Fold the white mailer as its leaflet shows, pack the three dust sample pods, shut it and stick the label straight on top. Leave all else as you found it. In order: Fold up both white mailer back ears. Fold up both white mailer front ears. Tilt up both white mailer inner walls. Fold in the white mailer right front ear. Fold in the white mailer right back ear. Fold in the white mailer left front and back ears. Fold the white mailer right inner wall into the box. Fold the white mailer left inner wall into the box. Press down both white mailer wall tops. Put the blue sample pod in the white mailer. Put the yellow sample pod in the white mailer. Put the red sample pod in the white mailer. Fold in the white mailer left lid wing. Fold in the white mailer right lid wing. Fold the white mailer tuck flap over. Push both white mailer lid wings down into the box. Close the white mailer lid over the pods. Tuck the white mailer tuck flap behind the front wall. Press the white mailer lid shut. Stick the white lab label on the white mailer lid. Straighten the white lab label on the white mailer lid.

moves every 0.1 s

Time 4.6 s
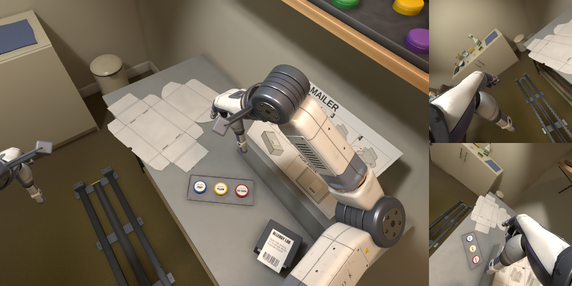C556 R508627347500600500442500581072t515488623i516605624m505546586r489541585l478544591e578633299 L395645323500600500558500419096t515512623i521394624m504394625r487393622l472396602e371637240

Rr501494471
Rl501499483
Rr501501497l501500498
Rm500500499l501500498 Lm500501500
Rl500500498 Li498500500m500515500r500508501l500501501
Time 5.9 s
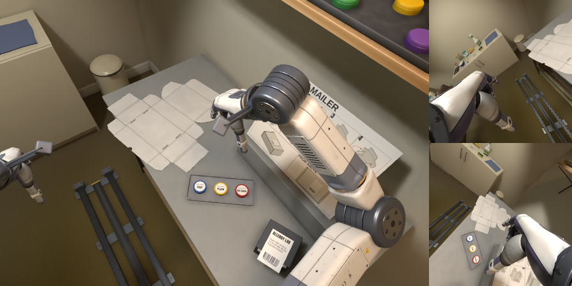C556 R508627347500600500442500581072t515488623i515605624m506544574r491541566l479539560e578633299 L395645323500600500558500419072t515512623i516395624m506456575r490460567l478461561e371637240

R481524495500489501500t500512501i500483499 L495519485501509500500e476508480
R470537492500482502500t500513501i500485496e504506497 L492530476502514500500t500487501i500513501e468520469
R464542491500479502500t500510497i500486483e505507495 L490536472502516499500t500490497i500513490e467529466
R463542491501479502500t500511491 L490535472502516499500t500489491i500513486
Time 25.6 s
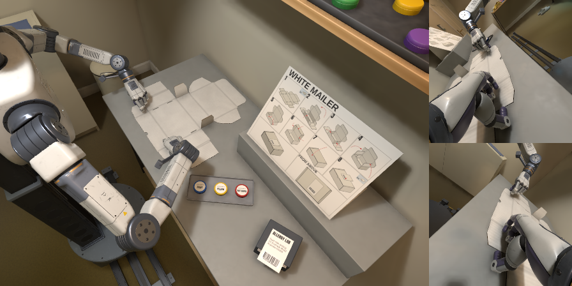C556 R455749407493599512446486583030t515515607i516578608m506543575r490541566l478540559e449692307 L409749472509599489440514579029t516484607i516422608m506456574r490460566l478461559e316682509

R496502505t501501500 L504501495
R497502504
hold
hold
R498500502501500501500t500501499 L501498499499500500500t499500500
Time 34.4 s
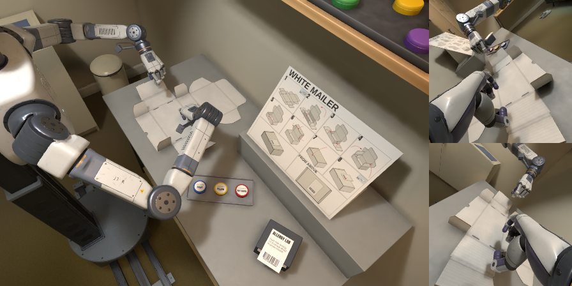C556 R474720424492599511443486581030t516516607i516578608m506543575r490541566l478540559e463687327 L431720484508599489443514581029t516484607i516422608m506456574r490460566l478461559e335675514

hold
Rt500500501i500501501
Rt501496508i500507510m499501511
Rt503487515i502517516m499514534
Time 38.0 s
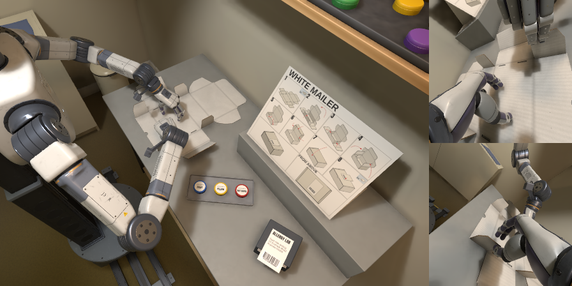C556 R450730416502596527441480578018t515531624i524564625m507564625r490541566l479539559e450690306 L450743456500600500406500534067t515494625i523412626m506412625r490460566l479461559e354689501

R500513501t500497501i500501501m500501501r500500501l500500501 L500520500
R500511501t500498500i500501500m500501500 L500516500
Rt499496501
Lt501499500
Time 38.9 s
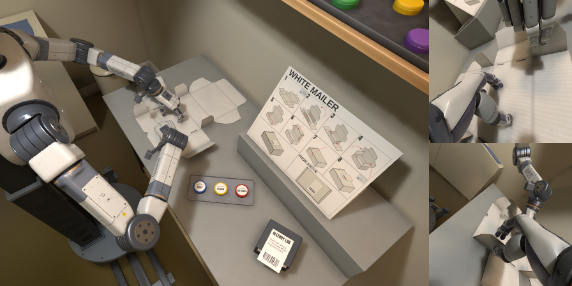C556 R449733416502596527441480578021t515529624i524565625m507565625r490541567l479539560e449691307 L450745455501600500406501534068t514496624i523414626m506412625r490460566l479461559e354690500

R503501501 Li501495499
Lt502496500i501494499
R503501501
Li500501500
Lt502494501
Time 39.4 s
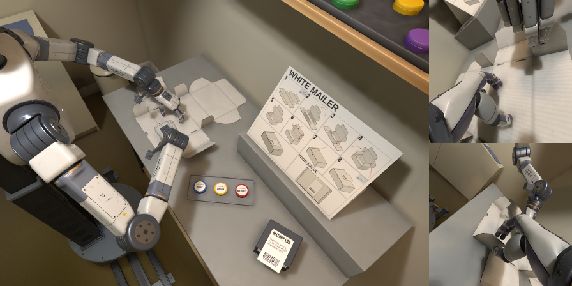C556 R450733416502596527441480578021t515529624i524565625m507565625r490541567l479539560e449691307 L450745455501600501406501534071t514497624i524409625m506413625r490460566l479461559e354690500

Rt500505500i500496500m500496500 Li499503501
Lt502494501
Rt500505500i500496500m500496500 Lm500498502
Rt500504500i500496500m500496500 Lt502493501i500501500
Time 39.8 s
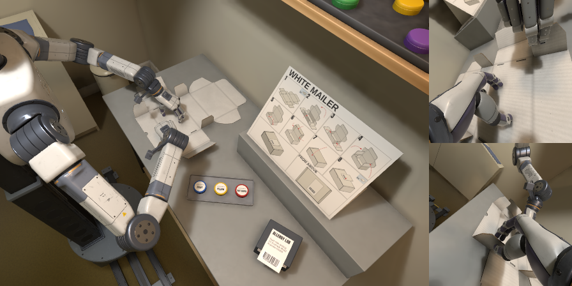C556 R450733416502596527441480578013t515533624i524561625m507561625r490541567l479539560e449691307 L450745455501600501406501534070t514496624i524411625m506412625r490460566l479461559e354690500

Rt500504500i500496500m500496500
Rt500504500i500496500m500496500 Lt503492501i500502500
Rt500504500i500495500m500495500 Li500501500
Rt500504500i500495500m500495500
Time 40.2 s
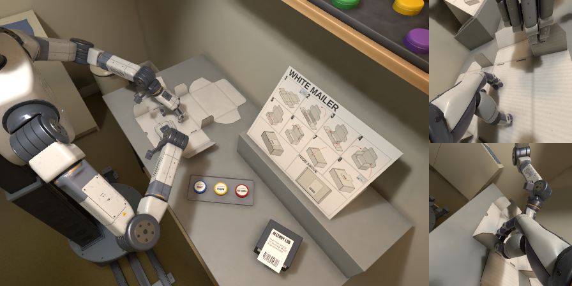C556 R450733416502596527441480578004t515537624i524556625m507557625r490541567l479539560e449691307 L450745455501600501406501534069t515496624i524412625m506412625r490460566l479461559e354690500

Rt500504500i500495500m500495500
Rt500501500i500498500m499500500 Lt503492500i500499500m500497501
Rt501506498i499498499m499499499r500500499l500500499
R502501501t501512495i499496497m499496497r500500497l500500497 Lt503491500
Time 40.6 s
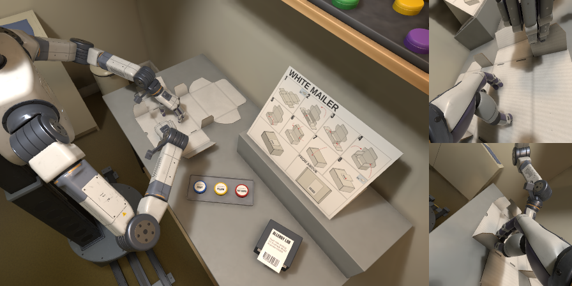C556 R450733416502596527441480578001t515538625i524554626m506554625r490541567l478539560e449691307 L450745456501600501406501534069t515496624i524412625m506412625r490460566l479461559e354690500

R503501502t502515494i498494497m500494497l501500497
R508499507499499502500t501513495r500500497
R514497512498499504500i498493497m500494497r500500497l501501498
R519498515497500505500l501500498
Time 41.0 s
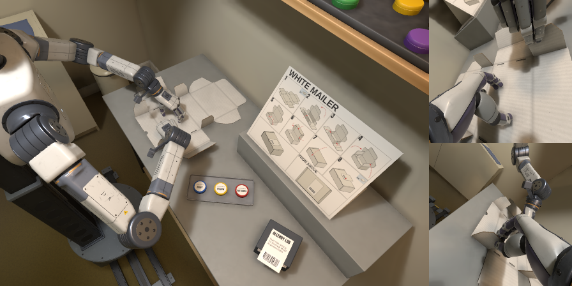C556 R451733418500597525441479578000t516541624i523554625m506554625r490541563l479540557e450692310 L450745456501600501406501534069t515495624i524412625m506411625r490460566l479461559e354690500

R522501515496501506500r500500497l500500498 Lt503491501
R522504515496500506500i499493498m499493497r500500497l500500498
R522508514496500505500 Lm501501501
R521512514496500505500r500501497l500501498 Lt502494500
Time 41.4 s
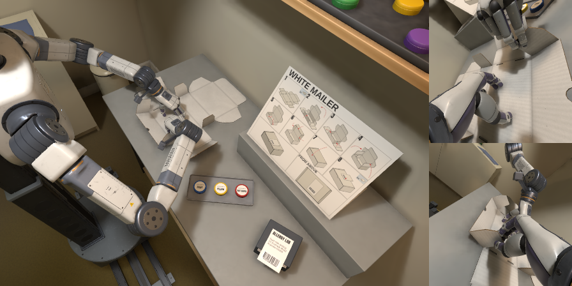C556 R458733422493598521442479579000t517541623i524554625m506555626r490540560l479540554e454694319 L450745456501600501406501534067t515492625i524412625m505409625r490460566l479461559e354690500

R521515513496501505500 Lt502495500m501502501
R518519511496500506500t498510496r500501498l500501498
R516521510496500505500 Lt502495500m502503501
R513524508496500505500m500491495r500501498l500501498 Lt502495500m502503501
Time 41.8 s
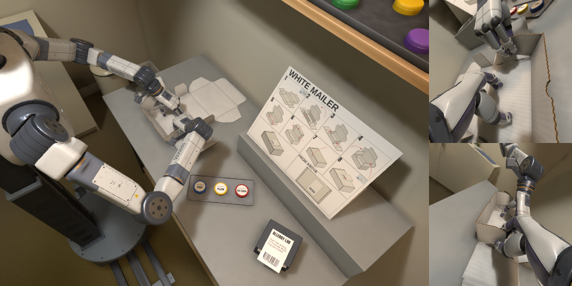C556 R464738426486598516444479580000t516542623i524554626m506555626r490541557l478541552e456695327 L450745456501600501406501534067t515493624i524412625m506410625r490460566l479461559e354690500

R510523506
R504511501 Lt502496501m502504501
R497496496501500498500
R492486492503500496500 Lt501496501
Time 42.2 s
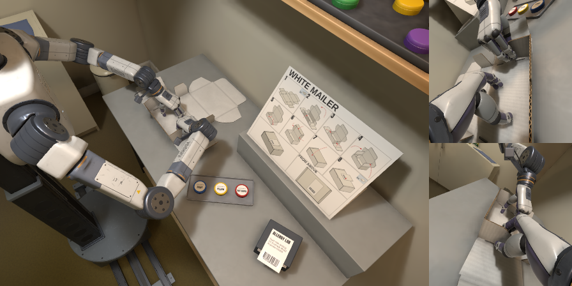C556 R465741428484598514445479580000t515542623i524554626m507555625r490542556l478542551e456696330 L451745456501600501406501534068t516494625i524412625m506411626r490460566l479461559e354690500

R488484490504500494500e499493475 Lm501504501
R486485490504500494500
R485487490503500495500 Lt500497500i500501500m501502500
R490492493502500497500 Lt500495500i500503500m500503500r500500499l500500499
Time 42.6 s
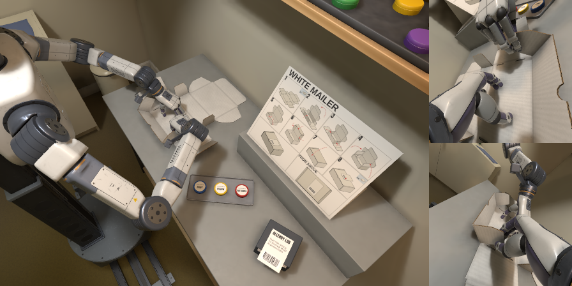C556 R460735424492598519443479579000t514540623i524553625m507553624r490542556l478542551e455694321 L451745456501600501406501534068t516494625i524412625m506411626r490460566l479461559e354690500

Rt502512496m498494497r499501500 Lt500491500i500505500m500505499r500500497l500500497
Lt500490500m500506500l501500497
Lt500492500i500502500m500504500r500500497
Lt500494500m500501500r500500497l501499498
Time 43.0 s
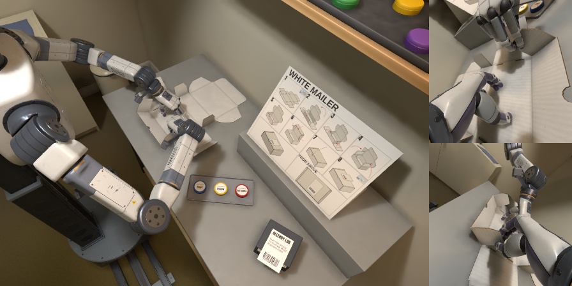C556 R459734423493598520443479579000t514540624i524553625m505553624r489543556l478542551e455693319 L451745455501600501406500534065t515494624i523413625m506414625r490460562l479461556e354690500

Rt501506498i499497499m500497499 Lt500497500i500501500m500499500l500499498
Rt500500499i500499500m501500500 Lr500499498
R501500501t500498500i500502500m500502500 Lt501498500i500500501r500499500
Rt500496500i500504500m500504500 Lr500500501l500500501
Rt500491500i500511500m500510500r500499502l500499501 Lt501499500m500498500r500500502l500500502
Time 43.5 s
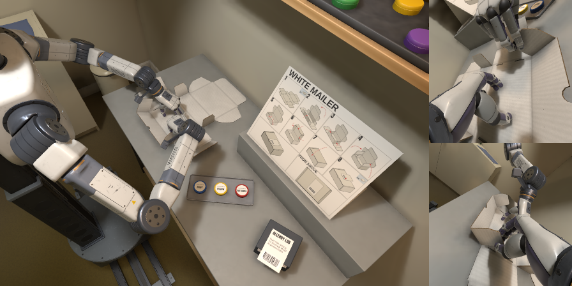C556 R459734423493598520443479579003t514537624i524555625m506555625r489543556l478542551e455693319 L451745455501600500406501534065t514494624i523413626m506414625r490459561l479460555e354690500

Rt501491500r500500504l501498505 Li500499500r500500502
Rt501494501r500499504l500499504 Lr500500502l500501502
Rr500498506l501498504
Rr500498505l501499504 Lr500500501
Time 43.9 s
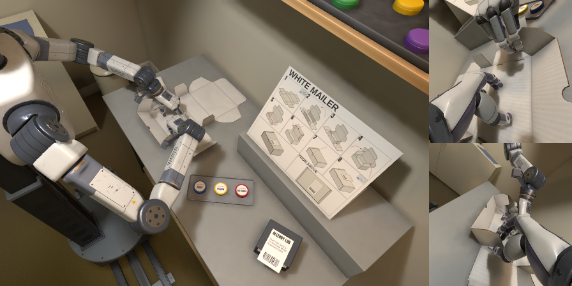C556 R459734423493598520443479579020t515529625i524565626m506564625r490541561l478540555e455693319 L450745455501600500406501534066t514494624i523413625m506412625r490459564l478461557e354690500

Rr500500503l501499504 Lm500500501r500500501l501500501
R501493501r500500502 Lt501500501
R502477501r500500502l500500502
R506465503501500500500
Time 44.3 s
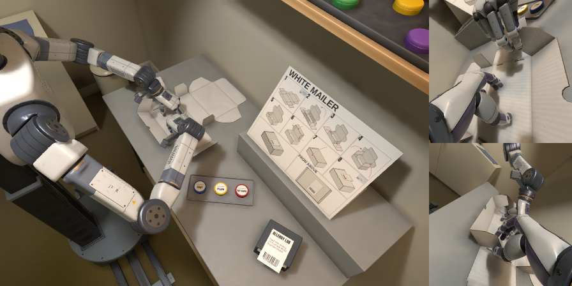C556 R459730423493598520443479579020t515529625i524565626m506564625r490541565l479539559e456692319 L451745455501600500406501534066t514494624i523413626m506413625r490459564l479461558e354690500

R513464508502500500500
R525474516503500499500
R538488525505500498500
R546499530506500498500 Li501499500
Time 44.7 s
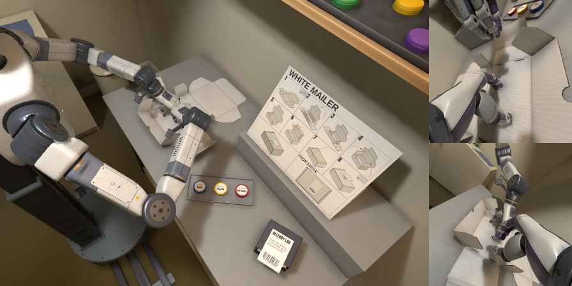C556 R467719428494597524442477578020t515529625i524565626m506564625r490540566l478539560e460690324 L451745455501600501406501534066t514494624i523413626m506413625r490459565l479461558e354690500

R550504532507499497500
R551504532507499497500
R550504532507500497500
R544508528505500497500
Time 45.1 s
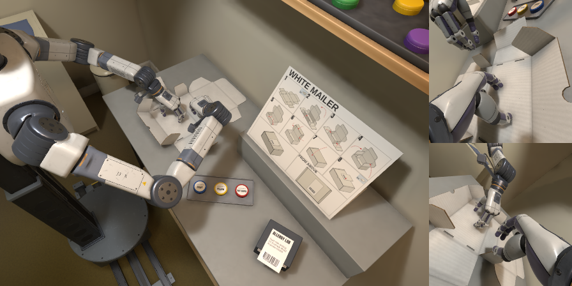C556 R485720440496594533441471575020t515529625i524565626m506564625r490540566l478539560e463690340 L451745455501600501406501534066t514494624i523414626m506413625r490459565l479461558e354690500

R533516521504500498500
R520523512
R509526505501500499500
R504526502
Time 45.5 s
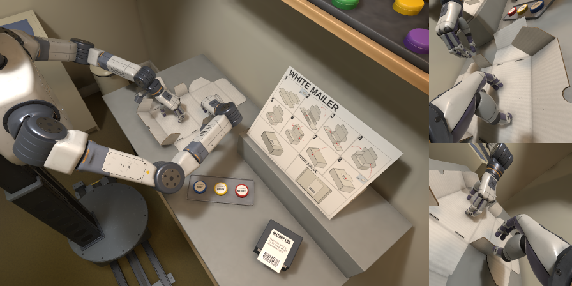C556 R494727446498593537440469574020t515529625i524565626m506564625r490540566l478539560e463690350 L451745455501600501406501534066t514494624i523414625m506413625r490459565l479461558e354690500

R501526501
R501521501
hold
hold
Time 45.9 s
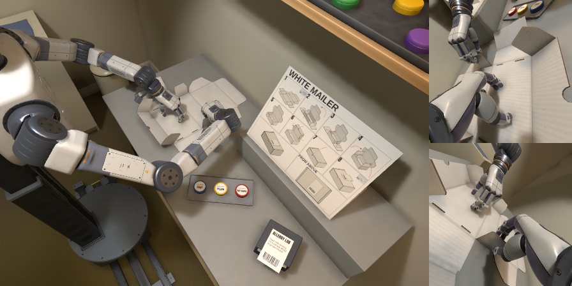C556 R494734446498593537440470574020t515529625i524565626m506564625r490540566l478539560e461692351 L451745455501600501406501534066t514494625i523414625m506413625r490459565l479461558e354690500

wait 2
R501502501
R501503501
hold
R501503501
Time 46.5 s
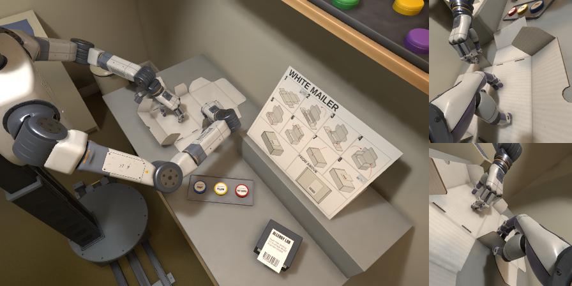C556 R494735446499593537440470574020t515529625i524565626m506564625r490540566l478539560e461692351 L451745455501600501406501534066t514494625i523414625m506413625r490459565l479461558e354690500

hold
hold
hold
Rt500507500i500494500m500496501
hold
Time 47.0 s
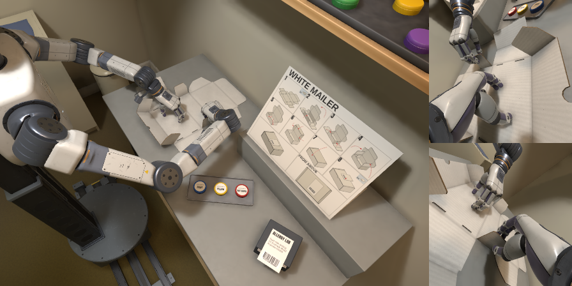C556 R494735446498593537440470574016t515532625i524562626m506563626r490540566l478539560e461692351 L451745455501600501406501534066t514494625i523414625m506413625r490459565l479461558e354690500

Ri500494499m500495500
Rt500506500i500494500m500494500
Rt500506500i500494500m500494500
Rt500506500m500495500
